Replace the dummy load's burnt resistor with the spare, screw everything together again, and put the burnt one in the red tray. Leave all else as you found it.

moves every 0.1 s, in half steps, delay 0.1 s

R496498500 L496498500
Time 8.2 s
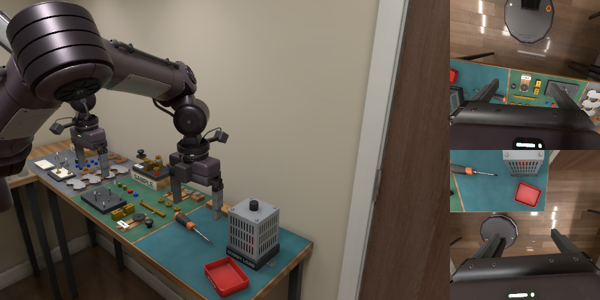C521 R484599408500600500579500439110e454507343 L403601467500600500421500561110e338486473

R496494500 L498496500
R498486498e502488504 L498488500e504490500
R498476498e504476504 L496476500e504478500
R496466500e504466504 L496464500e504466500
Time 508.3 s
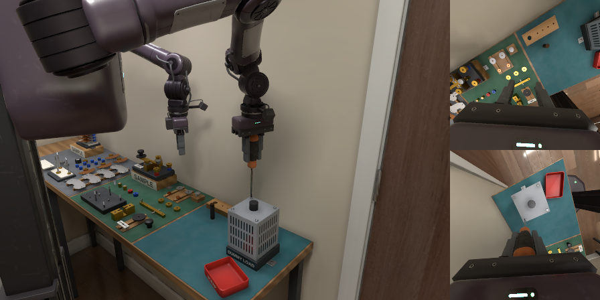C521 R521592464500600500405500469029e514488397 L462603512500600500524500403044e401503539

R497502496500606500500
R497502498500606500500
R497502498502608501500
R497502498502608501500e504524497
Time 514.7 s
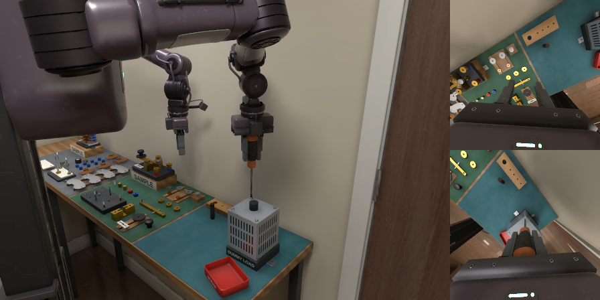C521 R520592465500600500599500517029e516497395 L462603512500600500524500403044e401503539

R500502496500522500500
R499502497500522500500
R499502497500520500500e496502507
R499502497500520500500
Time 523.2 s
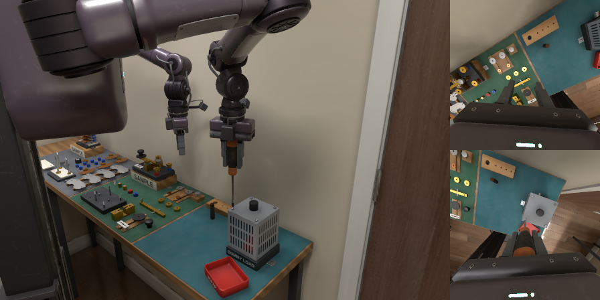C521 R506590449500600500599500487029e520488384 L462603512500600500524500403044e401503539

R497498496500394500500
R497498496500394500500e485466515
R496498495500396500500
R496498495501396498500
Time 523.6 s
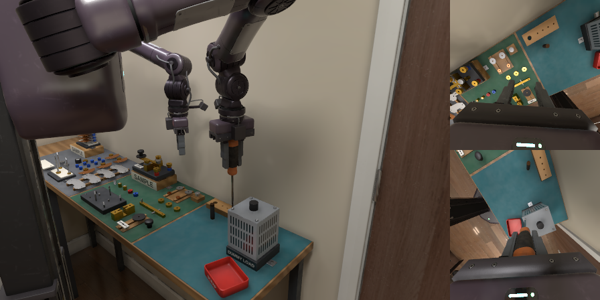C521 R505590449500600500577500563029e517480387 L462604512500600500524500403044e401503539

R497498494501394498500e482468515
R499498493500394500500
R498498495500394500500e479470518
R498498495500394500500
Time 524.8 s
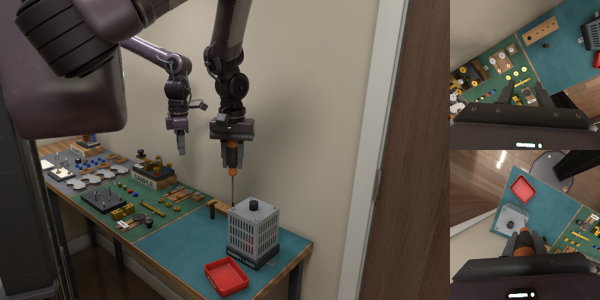C521 R506590448500600500400500500029e510469391 L462603512500600500524500403044e401503539

R501498498500394500500e497502505
R501498498500402500500e500504504
R499498497500440500500
hold
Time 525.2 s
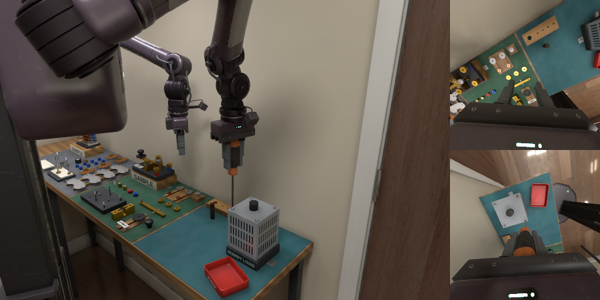C521 R506590448500600500426500432029e510469391 L462603512500600500524500403044e401503539

hold
hold
R498506499500502500500
R498514499500512500500
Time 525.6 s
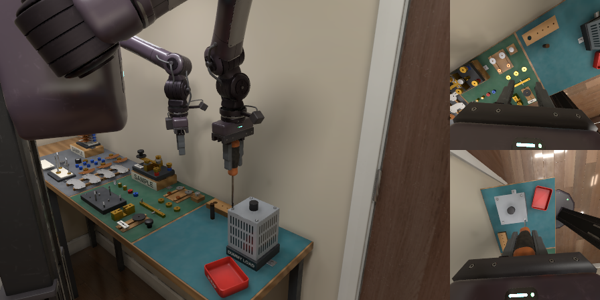C521 R506590448500600500429500430029e510469392 L462603512500600500524500403044e401503539

R497510496501550498500
R496504495503586499500
R496504495502602501500
R497504496502606501500
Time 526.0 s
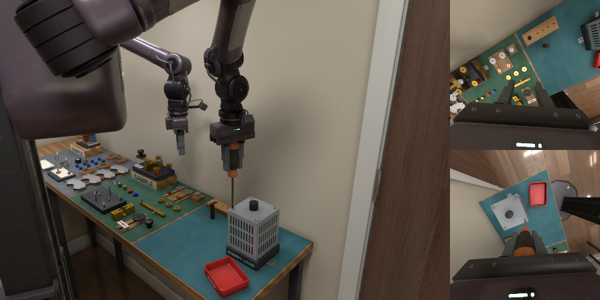C521 R506591448501600500405501469029e514475389 L462603512500600500524500403044e401503539

R497504496502606501500
R497504498502608501500
R497504498500608500500
R497504498500606500500e513536493
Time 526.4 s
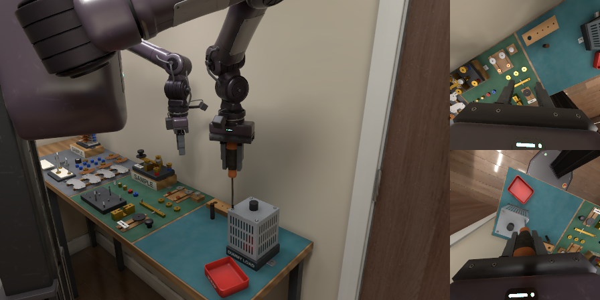C521 R506591448500600500412500548029e518483386 L462603512500600500524500403044e401503539

R497504498502606501500
R498504499502606501500
R498504499500606500500e506532497
R498504499500608500500
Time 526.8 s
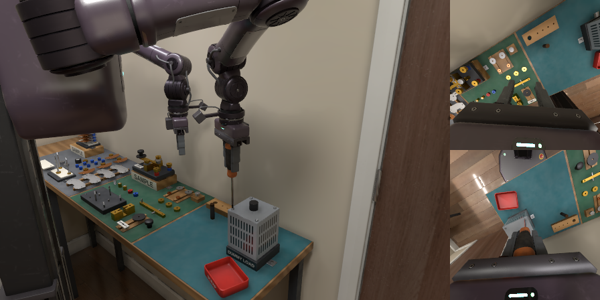C521 R505591448500600500474500596029e520490384 L462603512500600500524500403044e401503539

R498504499501608498500
R498504499501606498500e502518501
R501504498502606501500e499506502
R501504498502606501500e500502500
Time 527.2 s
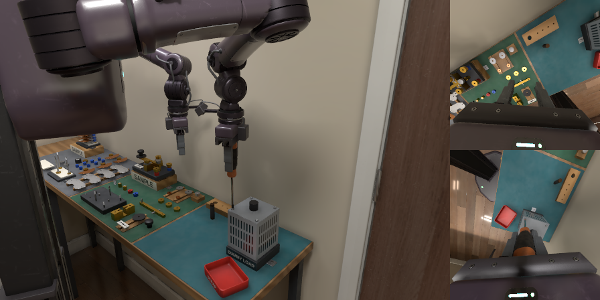C521 R505591449500600500552500585029e521493383 L462603512500600500524500403044e401503539

R501504498500608500500e501508503
R501504498500608500500e499504506
R501504498500606500500e500506504
R501504498500606500500e498504503 Le502500501
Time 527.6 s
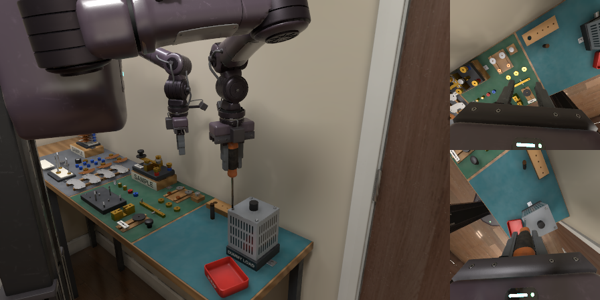C521 R506591449500600500598500520029e521494383 L462603512500600500524500403044e401502539

R502504497500608500500e500502500
R500504496501606498500
R500504496501606498500
R500502496502598501500e505526491
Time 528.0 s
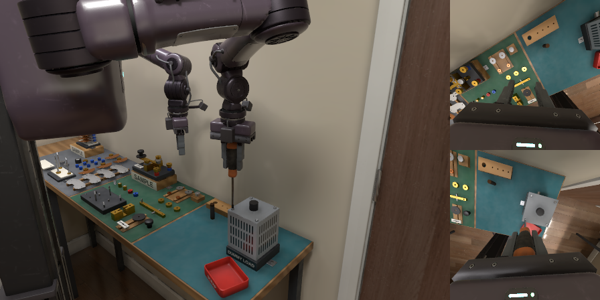C521 R506592449501600500582499443029e522497382 L462603512500600500524500403044e401503539

R500496496502562501500
R499488497500514500500e498482503
R497488498500458500500e492462514
R494494499501414498500e491458511
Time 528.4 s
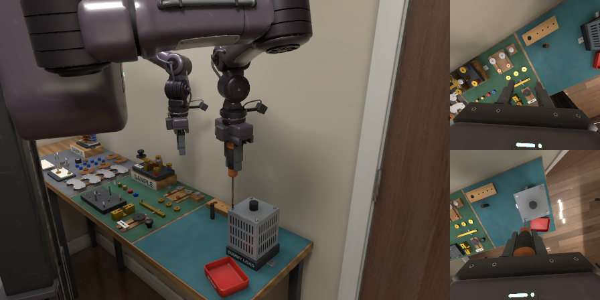C521 R507590449500600500561500421029e521494382 L462603512500600500524500403044e401503539

R497496498501398498500
R497496496500396500500
R497498496500394500500
R497500496500394500500
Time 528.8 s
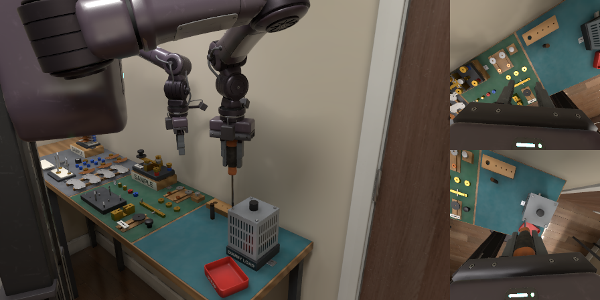C521 R506590449500600500599500487029e520488384 L462603512500600500524500403044e401503539

R496498495500394500500
R495498497500394500500
R495498497500394500500e486468517
R496498495501396498500
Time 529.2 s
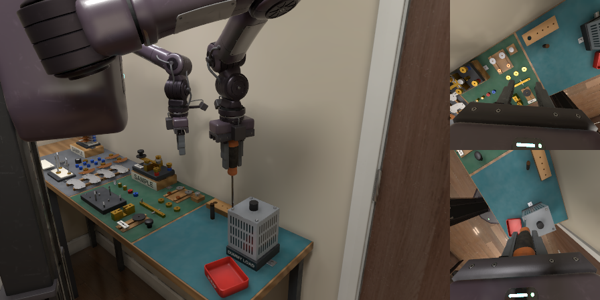C521 R505590449500600500577500564029e517481386 L462603512500600500524500403044e401503539

R497498494501396498500
R499498493500394500500e481468514
R500498496500394500500
R498498495500394500500
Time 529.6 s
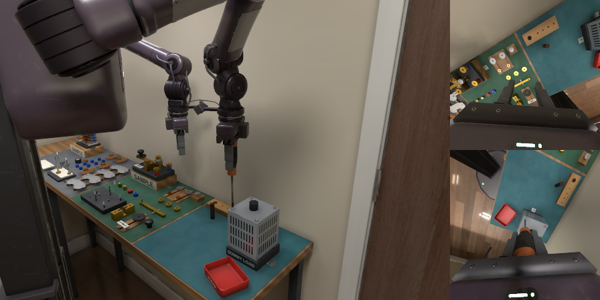C521 R505590449500600500507500600029e513474389 L462603512500600500524500403044e401503539

R498498495500394500500e477470517
R500498496500394500500e483478514
R500498496500394500500e494492506
R503498495502394501500e500500500
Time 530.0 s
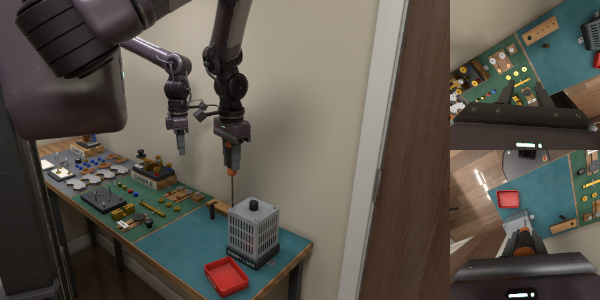C521 R505590448500600500432500573029e510469391 L462603512500600500524500403044e401502539

R503498495502396501500e500502500
R502498497501394498500e499500502
R499498497501394498500e500504504
R499498497500394500500e501504503
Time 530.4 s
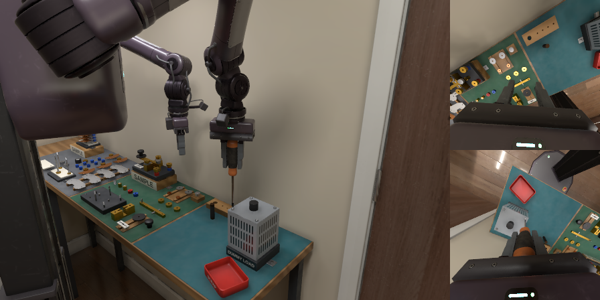C521 R506590448500600500400500500029e510469391 L462603512500600500524500403044e401503539

R501498498500394500500e501504503
R501498498500402500500e498502503
R501498498500440500500
hold
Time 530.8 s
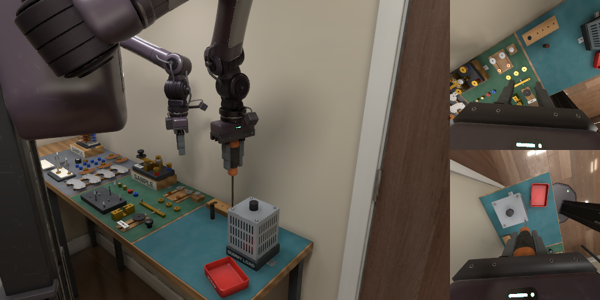C521 R506590448500600500426500433029e510469391 L462603512500600500524500403044e401503539

R497498496500496500500
hold
hold
R499506497500504500500
